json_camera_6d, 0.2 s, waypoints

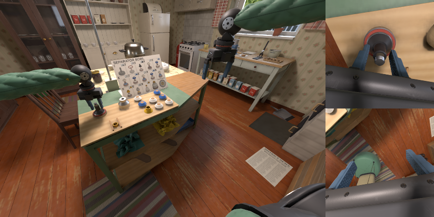R 264 -167 550, 0 79 61, 97 -14 18, 110. L -408 -9 674, 0 79 62, 98 -14 17, 44. Camera 1262, 0 -79 -62
{"right": {"position": [0.264, -0.167, 0.550], "rotation": [-0.226, -0.599, 0.768, 0.974, -0.138, 0.179], "gripper": 0.110}, "left": {"position": [-0.408, -0.009, 0.674], "rotation": [-0.221, -0.600, 0.769, 0.975, -0.135, 0.174], "gripper": 0.044}}

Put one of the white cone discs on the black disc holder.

{"right": {"position": [0.264, -0.167, 0.550], "rotation": [-0.226, -0.599, 0.768, 0.974, -0.138, 0.180], "gripper": 0.110}, "left": {"position": [-0.407, -0.027, 0.661], "rotation": [-0.221, -0.601, 0.768, 0.975, -0.136, 0.174], "gripper": 0.044}}
